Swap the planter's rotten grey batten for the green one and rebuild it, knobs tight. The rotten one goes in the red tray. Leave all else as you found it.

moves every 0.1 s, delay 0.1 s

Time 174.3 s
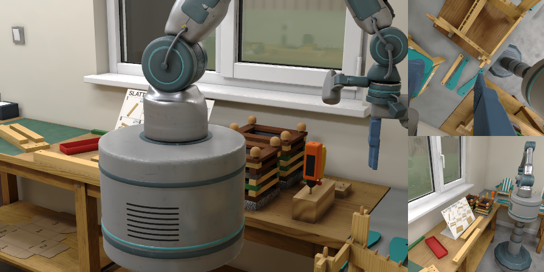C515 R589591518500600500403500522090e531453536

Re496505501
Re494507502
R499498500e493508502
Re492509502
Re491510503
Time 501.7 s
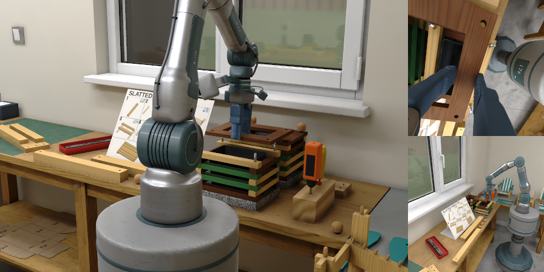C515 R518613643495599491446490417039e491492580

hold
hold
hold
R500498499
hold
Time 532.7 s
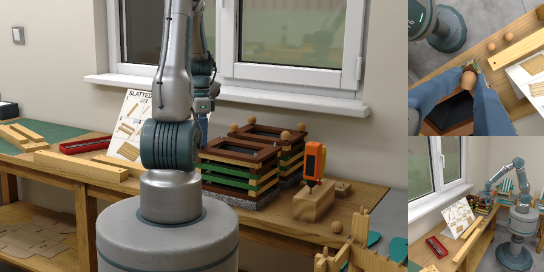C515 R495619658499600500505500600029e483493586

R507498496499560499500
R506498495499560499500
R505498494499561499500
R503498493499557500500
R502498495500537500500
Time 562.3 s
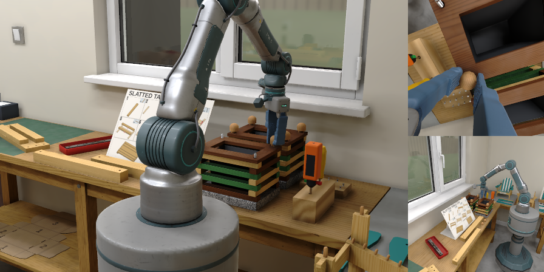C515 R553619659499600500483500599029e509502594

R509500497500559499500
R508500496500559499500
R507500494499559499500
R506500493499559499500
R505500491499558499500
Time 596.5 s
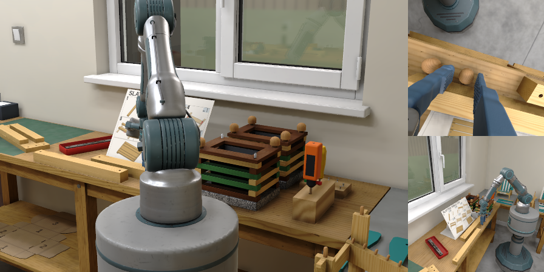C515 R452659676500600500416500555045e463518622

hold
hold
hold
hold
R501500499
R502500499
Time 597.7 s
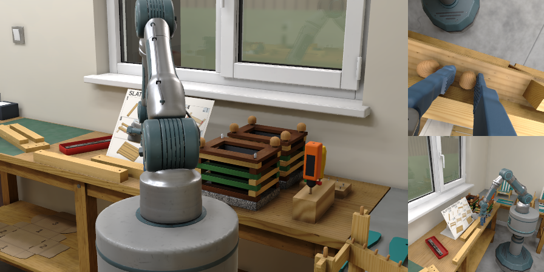C515 R453661676500600500416500555030e463519622

hold
R500493499
R500483499
R502470499500497500500
R507458498500492500500
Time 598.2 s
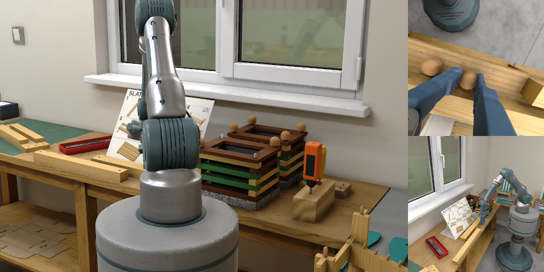C515 R453655676500600500416500554030e464515619

R513452499500482501500
R521454499500469501500
R527460499499459500500
R530464498499456500500
R530465498500455500500
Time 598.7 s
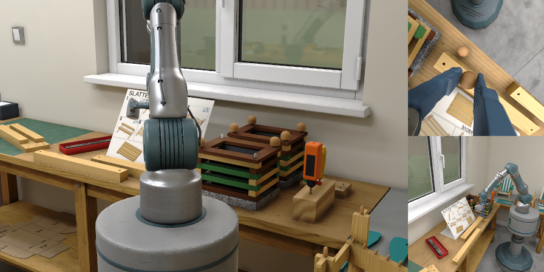C515 R463634675500600500400500502030e471504607

R531465498500455500500
R531464498500455500500
R530464499499455500500
R530465499499455500500
R530465499500455499500
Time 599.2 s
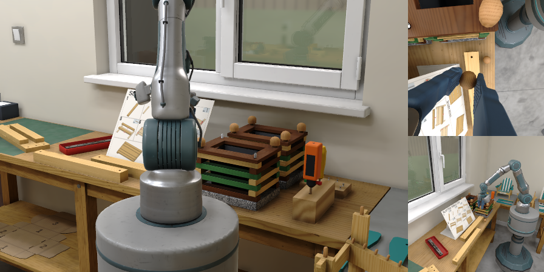C515 R480615675499600500435500424030e478498597

R530465498500455499500
R530466498500455499500
R529473499499455500500
R529483499500456500500
R530494499500456500500
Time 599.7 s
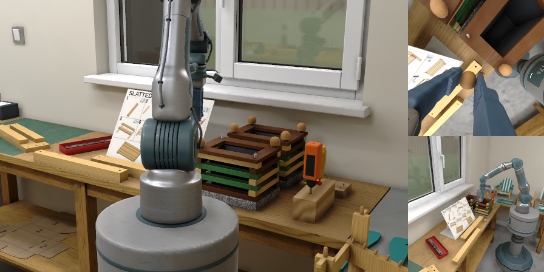C515 R494602674499600500500500400030e483495590

R530501498500455499500
R530508498500455499500
R529515498500455499500
R526520498500461500500
R518522499501472499500
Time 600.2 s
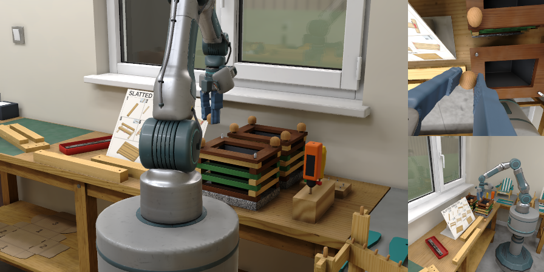C515 R509608674499600499570500428030e488497594

R510518499501483499500
hold
R501501498
R499498499500500500500
R499499499
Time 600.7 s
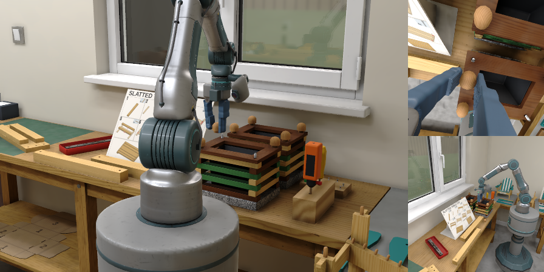C515 R511613673500600500580500440030e490498595

hold
R500499499
R501499500
R504500506
R509501512
R511502515
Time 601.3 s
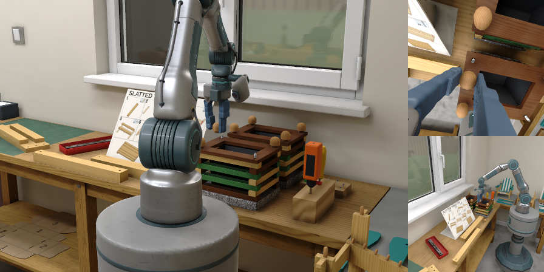C515 R512613675500600500580500440030e491500598

R510502513
R506502508
R503502504
R501503501
R500503499
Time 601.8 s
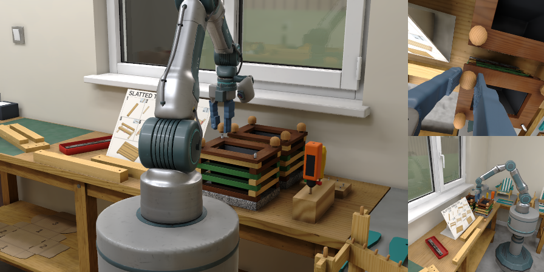C515 R516615680500600500580500439030e493502602

R500504499
R500505499
hold
hold
hold
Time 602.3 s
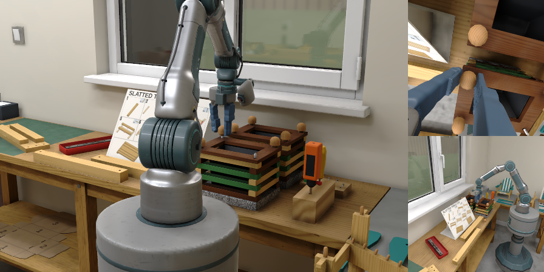C515 R516617680500600500580500439030e493503603

hold
hold
R499499499
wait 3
R499500499
R499502499500502500500
R499503498500508500500
R498503497500518500500
R496501497500535500500
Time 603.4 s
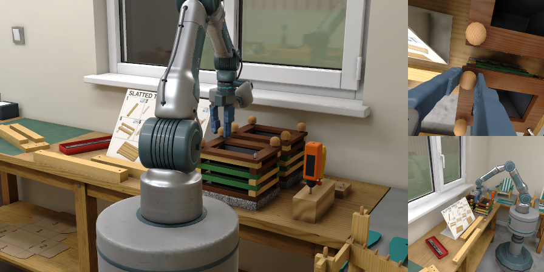C515 R516618680500600500572500431029e493503603

R494501496500549500500
R493501497500557500500
R492501498500559500500
R492500500500559500500
R492500501500558500500
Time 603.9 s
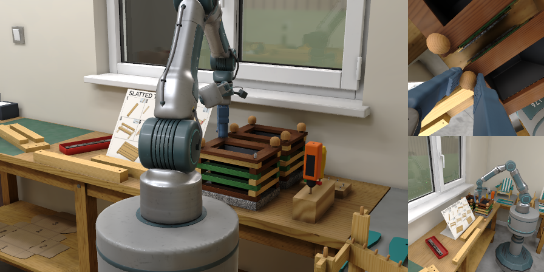C515 R513618679501600500485500401029e491502602

R493500503500558500500
R494500504501559500500
R495500505501559500500
R496500506501558500500
R498500506501558500500
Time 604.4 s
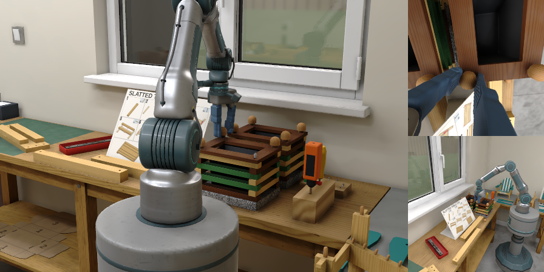C515 R510618681500600499404500471029e490503604

R499500507501559500500
R501500507501559499500
R502500506501559499500
R504500506501558499500
R505500505500558499500
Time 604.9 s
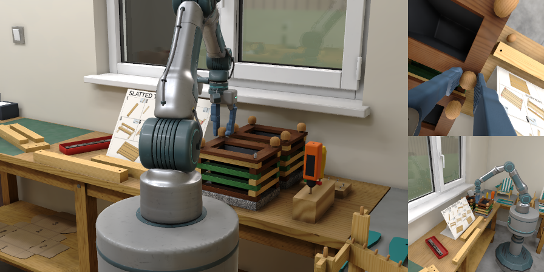C515 R510618685499600500426500567029e491505606

R506500504500559499500
R507500502500559499500
R507500501500559499500
R508500499500558499500
R507500497500558499500
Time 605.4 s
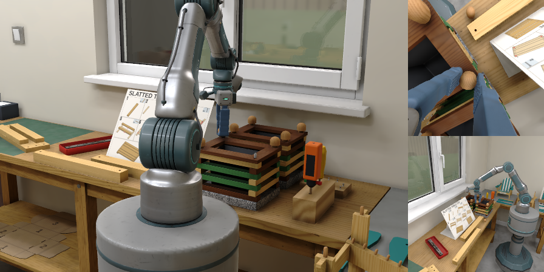C515 R513619686499600500509500600029e493506607

R507500496499559499500
R506500495499559499500
R505500493499559499500
R504499492499558499500
R503499492499555499500
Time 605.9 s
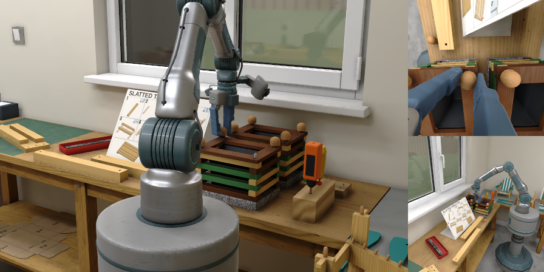C515 R517619684499600501594500534029e494505605

R501499494499535499500
R500499497499514500500
hold
hold
R499499499499500500514
hold
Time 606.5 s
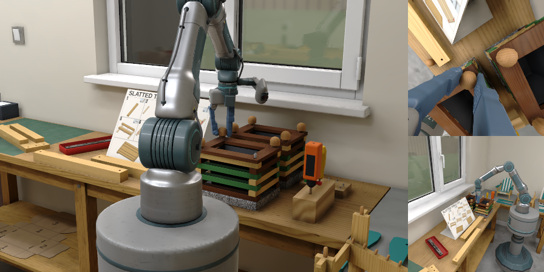C515 R517619683500600500599500513029e494505605

hold
R499499499
R499499500500496500500
R500498504501475500500
R500497508501452500500
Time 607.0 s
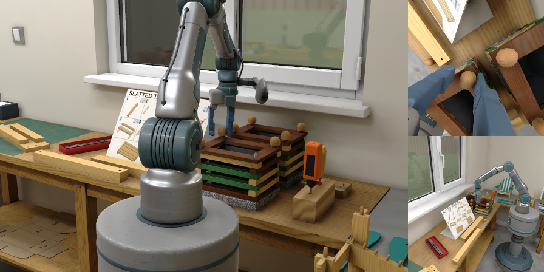C515 R517619684500600500597500526043e494505606

R497497509500439500500
R494498507500437500500
R491499505501437500500
R490498503501437501500
R489498501501437501500
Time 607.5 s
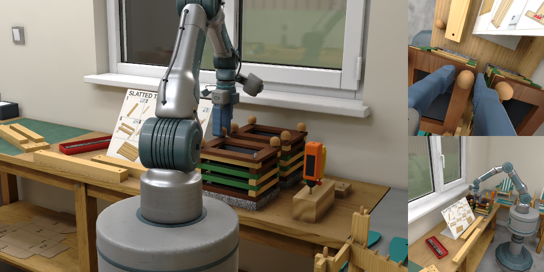C515 R514618687500600500521500598043e493506608

R489499499501437501500
R490499496501436500500
R490499493500436500500
R492498491500437501500
R494498490500437501500
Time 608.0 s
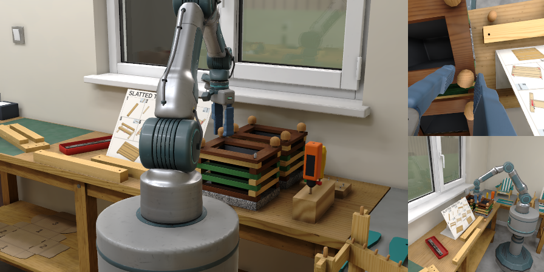C515 R509618686501600500429501570043e490505606

R497499489500437501500
R498499489500437500500
R501499489500437501500
R503498489500437501500
R506499490499437500500
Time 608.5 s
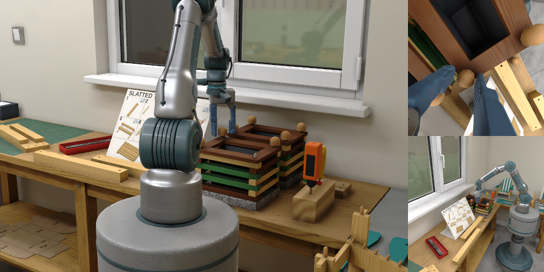C515 R509618681500600500406500467043e490502602

R507499491500437500500
R508499493500437500500
R509499495500437500500
R510499497499436500500
R510499500499436500500
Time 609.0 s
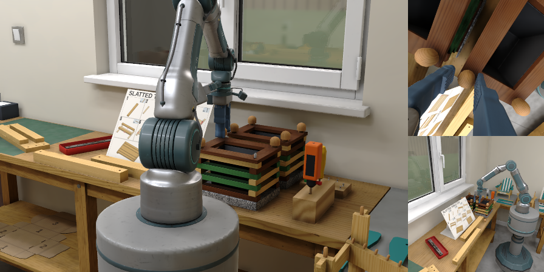C515 R512618678500600501488501401043e492502601

R509499503500437500500
R507499505500440500500
R504498505500452500500
R501499504500467499476
R500499502501484499500
